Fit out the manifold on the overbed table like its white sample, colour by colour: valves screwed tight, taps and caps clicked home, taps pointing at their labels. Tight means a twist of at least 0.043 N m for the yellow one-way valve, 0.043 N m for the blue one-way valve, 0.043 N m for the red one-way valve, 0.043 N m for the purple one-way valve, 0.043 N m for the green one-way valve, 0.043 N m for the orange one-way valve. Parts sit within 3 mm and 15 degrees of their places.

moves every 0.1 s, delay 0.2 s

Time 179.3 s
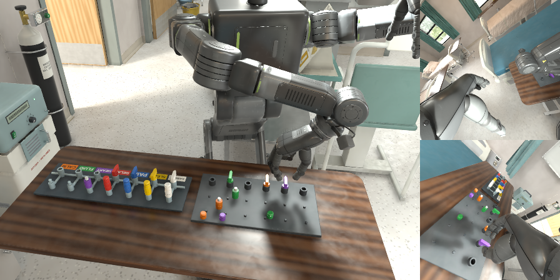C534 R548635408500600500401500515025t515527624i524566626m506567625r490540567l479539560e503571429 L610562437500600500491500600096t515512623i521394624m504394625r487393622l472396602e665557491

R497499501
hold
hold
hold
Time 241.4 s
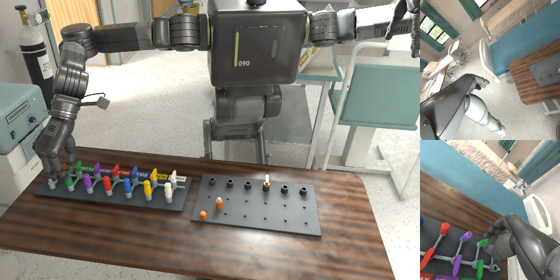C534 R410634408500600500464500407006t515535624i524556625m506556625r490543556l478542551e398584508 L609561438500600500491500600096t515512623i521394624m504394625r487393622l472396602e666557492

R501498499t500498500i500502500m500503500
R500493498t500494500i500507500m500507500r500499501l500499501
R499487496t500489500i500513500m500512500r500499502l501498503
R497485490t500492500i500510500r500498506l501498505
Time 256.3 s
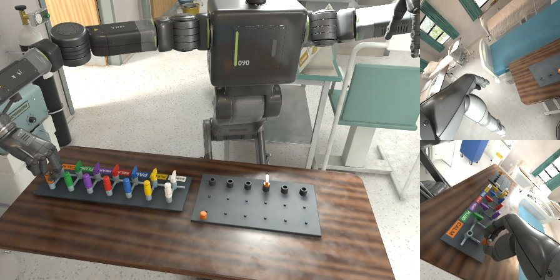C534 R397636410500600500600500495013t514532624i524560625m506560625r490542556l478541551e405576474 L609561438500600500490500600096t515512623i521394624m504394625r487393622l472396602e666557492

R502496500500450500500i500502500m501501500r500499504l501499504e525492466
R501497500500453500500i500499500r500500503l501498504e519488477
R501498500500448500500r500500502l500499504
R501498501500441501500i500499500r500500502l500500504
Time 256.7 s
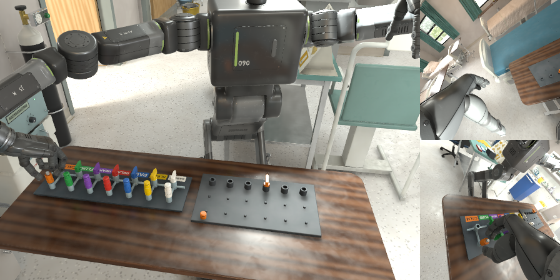C534 R397634409500600500570500571023t515528624i523567625m506566625r490540561l478540555e418574454 L609562437500600500491500600096t515512623i521394624m504394625r487393622l472396602e666557491

R501498501500437501500r500500502
R502498501500436500500r500500502e489479517
R502499501500437500500r500500502
R502499501500436500500e480491529
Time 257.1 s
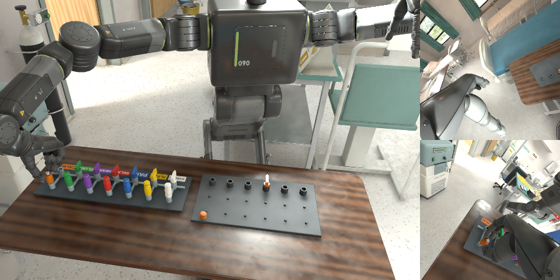C534 R397634409500600500510500599023t515528624i523566625m507566625r490540564l478539559e417569455 L609561437500600500491500600096t515512623i521394624m504394625r487393622l472396602e666557491

R501499501500437500500e475504537
R501499501500437500500
R501498501500437500500e473518548
R502499501500436500500
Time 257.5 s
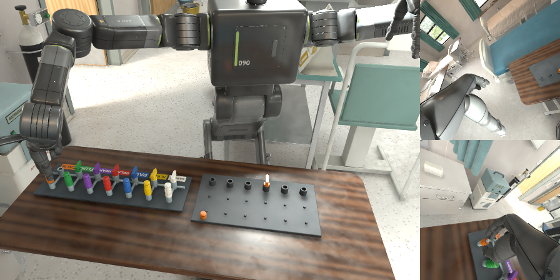C534 R398634410500600500432500573023t515528624i523566625m507566625r490540565l478539560e410565466 L610562437500600500491500600096t515512623i521394624m504394625r487393622l472396602e666557492

R501498501500437500500
R500499501499436500500
R500500502499437500500
R500503501500437500500
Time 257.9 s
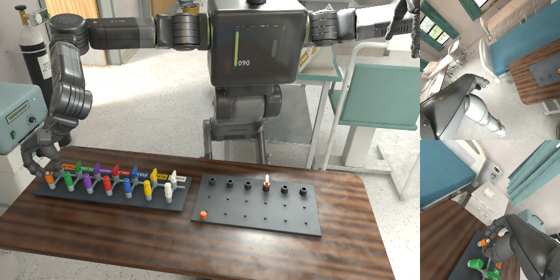C534 R398634410500600500401501487023t515528624i523566625m507566625r490540566l478539560e399575491 L609561437500600500491500600096t515512623i521394624m504394625r487393622l472396602e666557492

R500506500500440501500
R499508499500444500500e499504534 Le500500500
R498505499499461500500e499495520
R499502499499481500500
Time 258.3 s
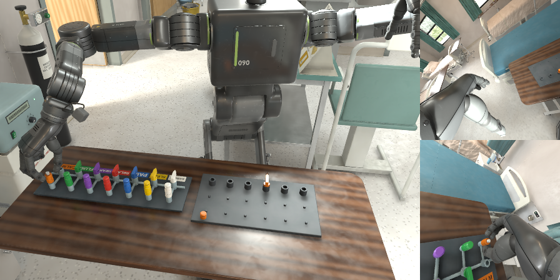C534 R398636410500600500442500419023t515528624i523566625m507566625r490540566l478539560e398583509 L609561438500600500491500600096t515512623i521394624m504394625r487393622l472396602e666557492

hold
hold
hold
hold
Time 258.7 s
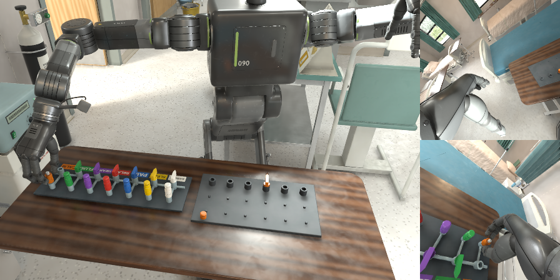C534 R398637410500600499464499407023t515528624i523566625m507566625r490540566l478539560e398582511 L609561438500600500491500600096t515512623i521394624m504394625r487393622l472396602e666557491

hold
R500500500
hold
R501500500
hold
R501500500500499500500
hold
R501499500500500500500t500504500i500497500m500497500
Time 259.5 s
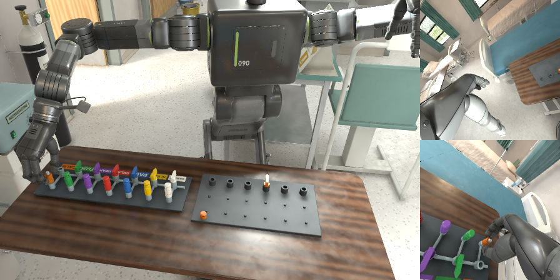C534 R397637410500600499464499407023t515528624i523566625m507566625r490540566l478539560e398582511 L609561438500600500491500600096t515512623i521394624m504394625r487393622l472396602e666557491

R501499500500501500500t500505500i500496500m500496500
Ri500496500m500496500
Rt500504500i500496500m500496500
Rt500504500i500496500m500496500
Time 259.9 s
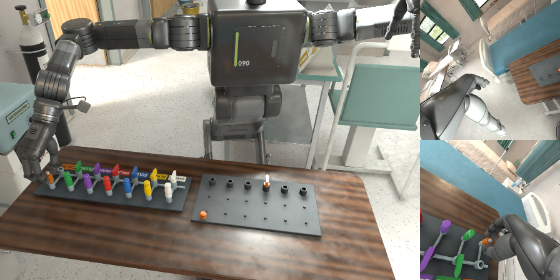C534 R397637410500600499464499407015t515532624i523562625m507562625r490540566l478539560e398582512 L609561438500600500491500600096t515512623i521394624m504394625r487393622l472396602e666557491

Rt500499500i500495500m500496500
R501500499500506500500i500495500m500498500
R501500499501522500500t500506498i500498499
R501500500501538500500t501514496i499497498m499497498r500500498l501500498
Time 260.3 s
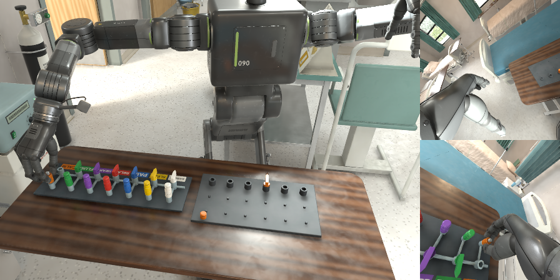C534 R397637410500600499464499407011t515532625i524559626m507559625r490540566l478539560e398582512 L609561438500600500491500600096t515512623i521394624m504394625r487393622l472396602e666557491

R501500500500550500500t502516496i499496498m499495498r500500497
R501500499500558500500t502515496i499494498m499494497l501500497
R500499498500563501500t502515495i498493498m500493497r500500497
R500499498500564501500t502516494i498492497r500500497l501500497
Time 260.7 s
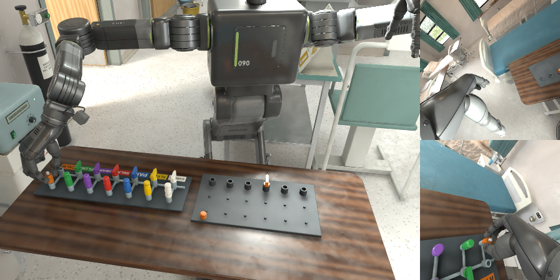C534 R398637410501600500416501445008t515536624i524559625m506558625r490540563l479539557e398579501 L610561438500600500490500600096t515512623i521394624m504394625r487393622l472396602e666557491

R500500499500564501500r500500497e514488441
R500500499501564500500r500500497l500500498
R499499500501564500500r500501497l500500498
R499499500501565500500
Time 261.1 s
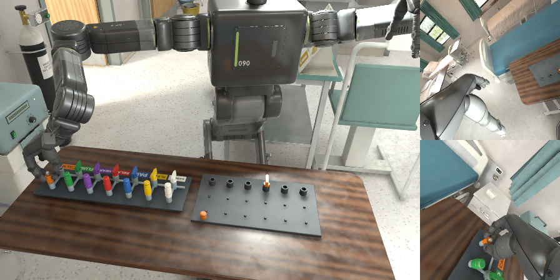C534 R398637410500600499403500526007t514535624i524558625m506558625r491540560l479539554e403575479 L610561437500600500491500600096t515512623i521394624m504394625r487393622l472396602e666557491

R500499500500565500500r499501498l500501498
R500500501500565499500e522499463
R500500501500564499500e522496467
R500499501500564500500t504516495r500502499l500501499
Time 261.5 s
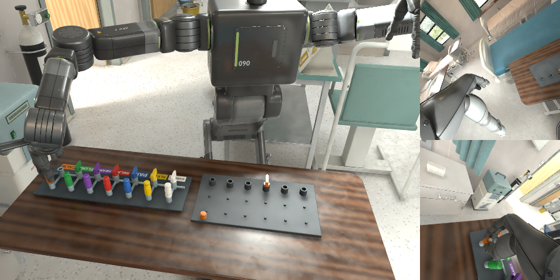C534 R397638410499600500456500590007t514536624i524558625m506558625r490541557l479540552e411575463 L610561437500600500491500600096t515512623i521394624m504394625r487393622l472396602e666557491

R501500501500564500500e517503478
R501500501500564500500
R501499501499564500500
R501500501499564500500e490507512
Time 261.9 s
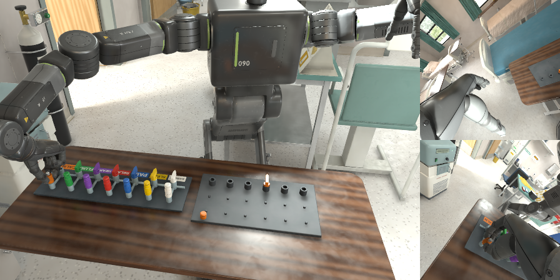C534 R397638410500600501528499596007t515535624i524557625m506557624r490543556l478541551e417575455 L609562437500600500491500600096t515512623i521394624m504394625r487393622l472396602e666557491

R501500501499564500500
R501499501499564500500
R501499501499565500500
R501499501498564500500
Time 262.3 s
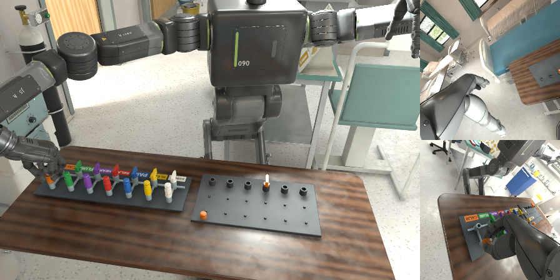C534 R397638410499600501595500532007t515535624i524557625m506557624r490543556l478541551e411577463 L609561437500600500491500600096t515512623i521394624m504394625r487393622l472396602e666557491

R502499501498550499500
R502499500498527499500
hold
hold
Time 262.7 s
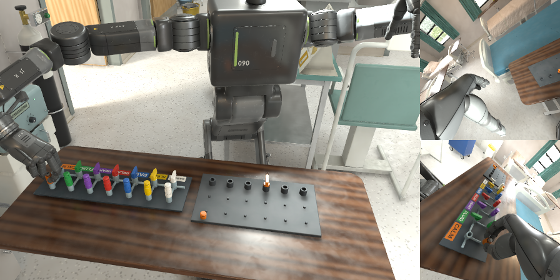C534 R397638410500600501595500468007t514535624i524557625m506558625r490543556l478541551e402577483 L609561438500600500491500600096t515512623i521394624m504394625r487393622l472396602e666557491

hold
R502499500499500500500t503512496i499495498m500496498
Rt501503499i500499499m500499499
Rt500499500i500501500m500501500
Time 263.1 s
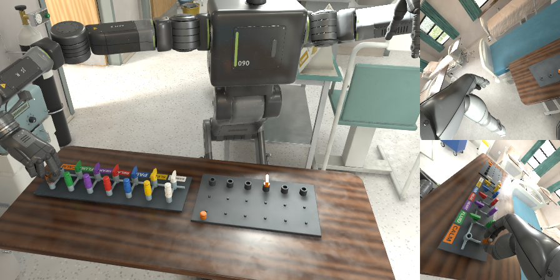C534 R397638410500600501594500467008t514535624i524558625m506558625r490543556l478541551e401577484 L609561437500600500491500600096t515512623i521394624m504394625r487393622l472396602e666557491

R502498500499495500500t500499500i500501500m500501500
R501495500500476500500t500499500i500502500m500502500
R500491499500454500500t500498500i500503500m500503500e522496446
R500491498500439500500t500495500i500506500m500505500r500499502l500499501e533497432
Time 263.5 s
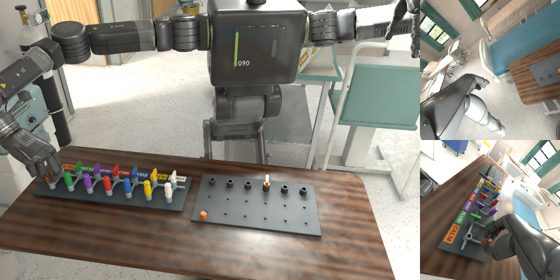C534 R397637411500600500597500477012t514533624i524559625m506560625r490543556l478541551e402577481 L609561438500600500491500600096t515512623i521394624m504394625r487393622l472396602e666557491

R501492498500436500500t501495500m500506500r500499504l500499503e537497437
R502495499500442500500t501497500i500503501m500504501
R502496499500448500500i500502501r500499506l501499506e526494466
R501498500500449500500e518491479
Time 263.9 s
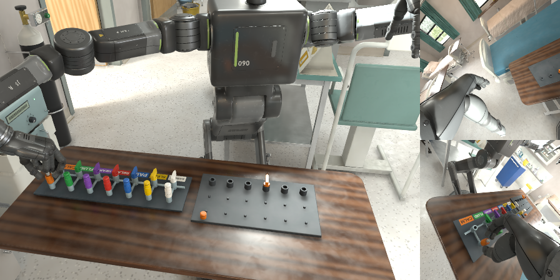C534 R397635410500600500585500553023t515528624i524565625m506566625r490542559l478540554e414576458 L609561437500600500490500600096t515512623i521394624m504394625r487393622l472396602e666557491

R501498500500444500500r500499505
R501499501500439500500r500500502l500500502
R501499501500437500500r500500502e492478511
R501498501500436500500
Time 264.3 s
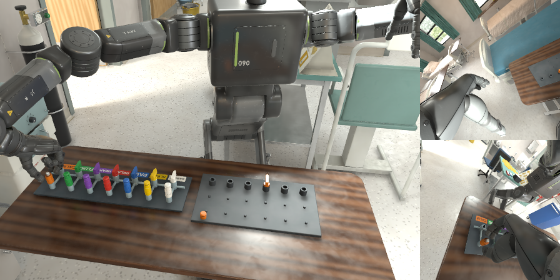C534 R397635410500600500528500596023t515528624i524566626m506566626r490540565l479539559e418571454 L609561437500600500491500600096t515512623i521394624m504394625r487393622l472396602e666557491

R502498501500436500500
R502499501500436500500e478495533
R502499501500436500500
R501499501500437500500e473513544
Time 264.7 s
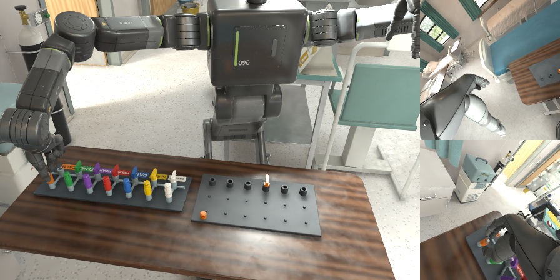C534 R398635410500600500446500584023t515528624i524566626m506566626r490540566l479539559e412565463 L610562437500600500490500600096t515512623i521394624m504394625r487393622l472396602e666557492

R501498501499437500500
R501499501499437500500e474525555
R501499501499436500500
R500499501500436501500
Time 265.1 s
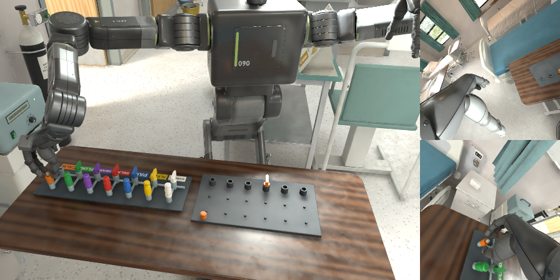C534 R398635410500600500403500526023t515528624i524566626m506566626r490541566l479539559e405569476 L609561437500600500491500600096t515512623i521394624m504394625r487393622l472396602e666557491

R500501501500436501500
R500503501500437500500
R500507501500441500500e498515544
R499507499499447500500e499501530
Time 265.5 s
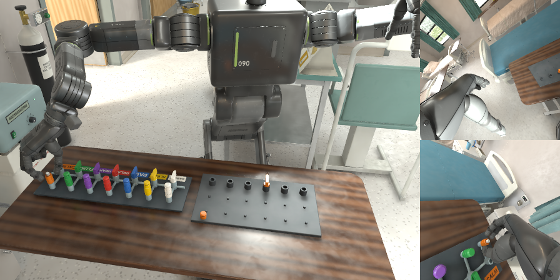C534 R398635410500600500417500444023t515528624i524566626m506566626r490541566l479539559e398580498 L609561438500600500491500600096t515512623i521394624m504394625r487393622l472396602e666557491

R499505499499465500500e499493516
hold
hold
hold
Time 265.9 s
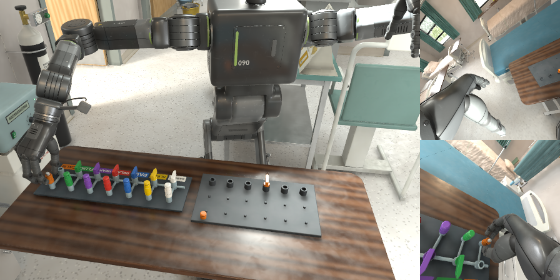C534 R397637410500600500465500407023t515528624i524566626m506566626r490541566l479539559e398582511 L609561438500600500490500600096t515512623i521394624m504394625r487393622l472396602e666557491

R500500499
Rt500505500i500494500m500494500
hold
Rt500505500i500494500m500494500
Rt500505500i500494500m500494500
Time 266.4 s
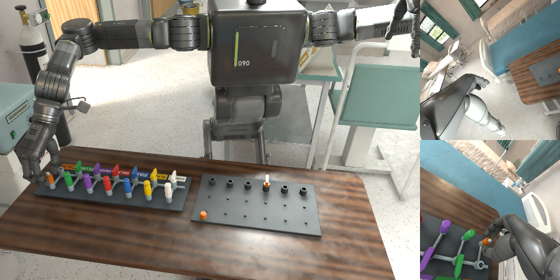C534 R397637410500600499464500407018t515530624i524563626m506563626r490541566l479539559e398582511 L609561438500600500491500600096t515512623i521394624m504394625r487393622l472396602e666557491

R501500500t500500499i500494500m500494500
Ri500493499m500494499
R501500500500509500500t501508498i499496498m500496498r500500499
R501500500501526500500t502517495i498495497m499494496r500500497l500500498
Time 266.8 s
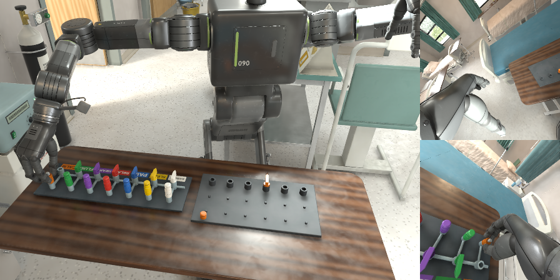C534 R397637410500600499464499407010t515532624i524557626m506557627r490541566l479539559e398582511 L609561438500600500491500600096t515512623i521394624m504394625r487393622l472396602e666557491

R502500500501541500500t502523492i497492496m499491495l501500497
R501500499500552500500t502521493i498490496r500500497
R501499499500559501500r500500497l501501497
R500499499500563501500t502519493i498490496
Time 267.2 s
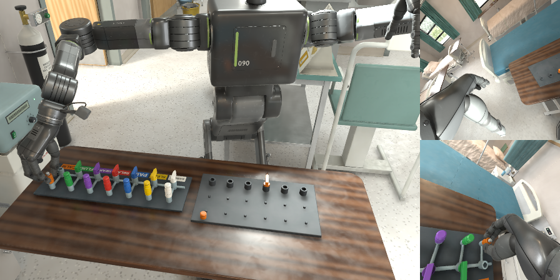C534 R397638410501600500433501426007t515535624i524557625m506557625r490540563l479539557e398580504 L609561438500600500490500600096t515512623i521394624m504394625r487393622l472396602e666557491

R500500499500564501500r500500497l500500498e511489441
R500499499500564500500r500500497l500500498
R500499499501564500500e519489445
R500500500501564500500r499501497l500501498
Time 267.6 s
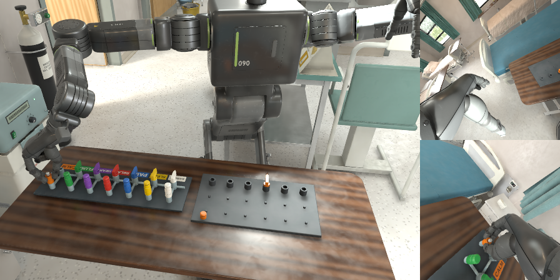C534 R397638410500600499400500499007t514535624i524556625m506557625r491540560l479540554e402576483 L610561437500600500491500600096t515512623i521394624m504394625r487393622l472396602e666557491

R500499500501565500500
R500499500500565500500
R501500500500565500500t503520493r500501499l500501499e522502466
R501500500500564500500e522499469
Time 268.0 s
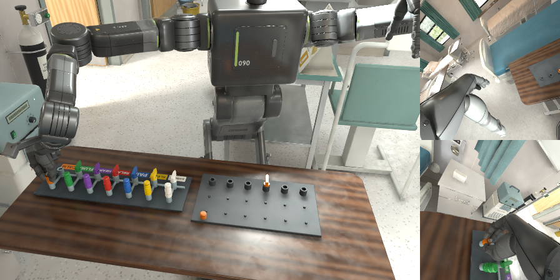C534 R397638410499600500433499574007t514535624i524556625m506557625r490541557l478541552e410575465 L610562437500600500490500600096t515512623i521394624m504394625r487393622l472396602e666557491

R501500500500564499500e521498473
R501499501500564500500e516503479
R501499501499564500500
R501500501499564500500e499507500
